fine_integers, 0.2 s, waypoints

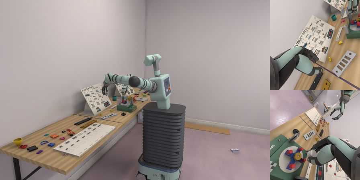R 429 46 183, 11 -2 -99, 20 98 0, 19, tips 13 23 104, 20 54 106, 5 55 105. L 465 387 252, 0 0 -100, -88 48 0, 23, tips 12 -22 105, 20 -57 105, 6 -57 105. Base. Camera -449 1861 687, 37 -90 -22, -92 -38 1
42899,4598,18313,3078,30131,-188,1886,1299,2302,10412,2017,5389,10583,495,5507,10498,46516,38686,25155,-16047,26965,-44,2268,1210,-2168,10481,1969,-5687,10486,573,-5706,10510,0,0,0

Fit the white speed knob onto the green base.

41498,5101,19560,2155,30218,-154,444,1355,3001,10237,2004,4996,10446,492,5288,10431,46510,38778,25125,-16054,26971,-60,2263,1221,-2148,10484,1966,-5691,10484,573,-5700,10512,0,-2,0
